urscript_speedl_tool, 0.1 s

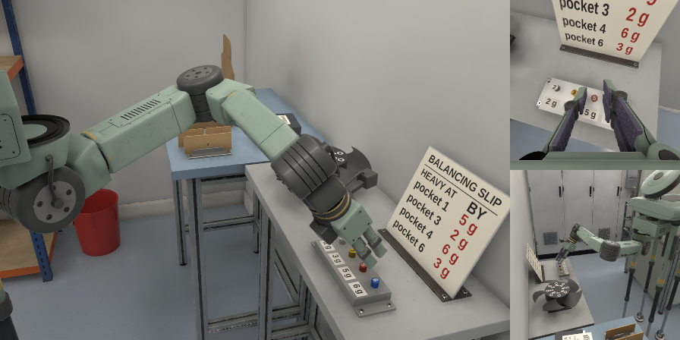R 199 461 608, 52 79 31, 51 0 -86, 27. Camera 535, 1 45 89, 100 -1 0

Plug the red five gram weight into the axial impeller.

speedl(in_tool([-0.050, 0.000, 0.066, 0.00, 0.00, 0.00]), a=5)
rq_move(197)
